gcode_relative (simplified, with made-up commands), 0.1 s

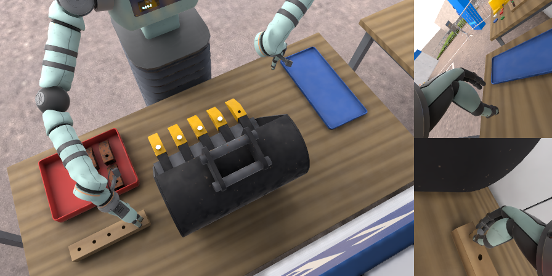R 592 -360 71, 0 -1 -100, 91 43 0, 11, tips 13 28 104, 20 51 105, 6 51 105. L 318 322 151, 0 0 -100, 55 -83 0, 52, tips 13 -7 105, 17 -71 106, 3 -72 105. Base. Camera 895 -206 1051, -41 16 -90, 44 90 -4

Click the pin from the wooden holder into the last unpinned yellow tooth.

T1 G91 G1 X-1.8 Y0.7 Z11.4 A0.0 B0.0 C0.0 S0.0
T2 G91 G1 X0.0 Y0.0 Z0.0 A0.0 B0.0 C0.0 S52.4
